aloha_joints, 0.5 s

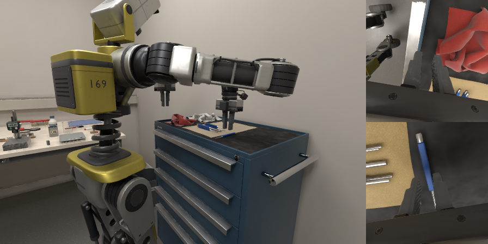R joints 75 59 -76 111 -97 93 64, 412 -256 440, 0 1 -100, -23 -97 -1, 20. L joints 99 37 -91 108 -82 92 -37, 411 121 516, 1 0 -100, 95 -31 1, 16. Torso joints 485. Base. Camera -308 -557 614, 78 60 -20, 61 -79 0
[1.731, 0.649, -1.591, 1.882, -1.430, 1.602, -0.653, 0.15, 1.305, 1.032, -1.327, 1.939, -1.688, 1.629, 1.119, 0.18, 0.485, 0.000, 0.000, 0.000]

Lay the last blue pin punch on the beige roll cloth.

[1.731, 0.649, -1.591, 1.882, -1.430, 1.603, -0.653, 0.15, 1.246, 1.030, -1.355, 1.926, -1.745, 1.565, 1.120, 0.18, 0.485, 0.000, 0.000, -0.001]
